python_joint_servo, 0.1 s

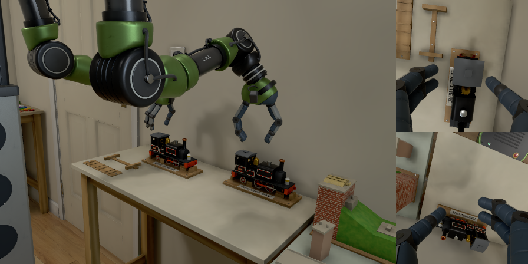R joints -1 -5 111 -36 -88 -118, 454 -277 235, 0 0 -100, -42 91 0, 46, tips 0 -32 145, 12 31 147, -12 31 147. L joints -10 5 86 -23 -56 -168, 561 211 165, -1 27 -96, 100 2 0, 69, tips 0 44 145, 12 -42 147, -12 -42 147. Torso joints 815. Base. Camera -269 -682 452, 74 62 -25, 65 -76 4
right.servo_j([-0.024, -0.093, 1.945, -0.632, -1.534, -2.062])
right.gripper.move(0.046)
right.move_thumb(0.000, -0.032, 0.145)
right.move_index(0.012, 0.031, 0.147)
right.move_middle(-0.012, 0.031, 0.147)
left.servo_j([-0.175, 0.096, 1.507, -0.410, -0.970, -2.928])
left.gripper.move(0.069)
left.move_thumb(0.000, 0.044, 0.145)
left.move_index(0.012, -0.042, 0.147)
left.move_middle(-0.012, -0.042, 0.147)
torso.move(0.815)
base.move(0.000, 0.000, 0.000)

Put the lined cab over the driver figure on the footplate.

right.move_thumb(0.000, -0.031, 0.145)
right.move_index(0.012, 0.032, 0.147)
right.move_middle(-0.012, 0.032, 0.147)
left.servo_j([-0.229, 0.007, 1.729, -0.417, -1.123, -2.915])
left.gripper.move(0.070)
left.move_index(0.012, -0.043, 0.147)
left.move_middle(-0.012, -0.043, 0.147)
